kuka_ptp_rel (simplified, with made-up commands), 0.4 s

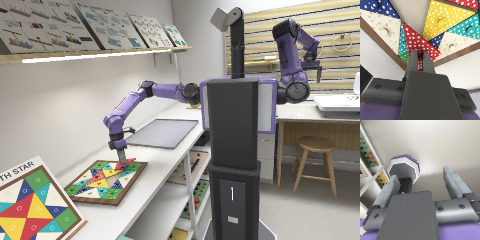R joints 162 -13 -27 98 45 -86 -5, 474 -346 323, 0 0 -100, 0 -100 0, 94. L joints 143 79 -127 103 109 -87 -11, -245 538 77, 0 -1 -100, 53 85 0, 12. Torso joints 709. Base. Camera -934 -142 564, 86 41 -32, 40 -91 -11

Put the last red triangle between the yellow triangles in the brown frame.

R: PTP_REL {A1 -0.10, A2 0.09, A3 -0.03, A4 -0.17, A5 0.00, A6 -0.10, A7 0.05}
L: PTP_REL {A1 -11.88, A2 12.01, A3 6.60, A4 -11.36, A5 9.92, A6 -7.11, A7 20.58}
L: GRIP(0.0)
